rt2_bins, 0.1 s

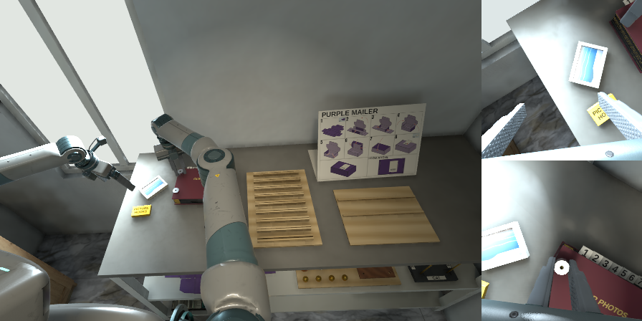R 756 33 62, 0 0 -100, 32 -95 0, 23. L 671 263 112, 23 -10 -97, -39 -92 0, 128. Base. Camera 32 -274 907, 67 4 -74, -2 -100 -6

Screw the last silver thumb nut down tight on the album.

0 128 128 128 128 128 109 255 128 128 128 128 128 128 0 128 128 128
